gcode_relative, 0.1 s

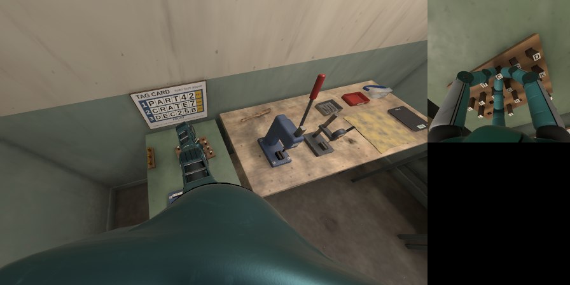R 486 171 45, -5 7 -100, 45 89 4, 11, tips 0 -14 152, 12 7 152, -12 7 152. Base. Camera 99 9 858, 53 7 -84, 12 -99 0

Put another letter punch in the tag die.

G91 G1 X0.0 Y-0.1 Z3.5 A0.0 B0.0 C0.0 S0.0
M100 (thumb) 0.0 -1.6 1.6
M100 (index) 1.4 1.7 1.4
M100 (middle) -0.6 -0.2 1.4
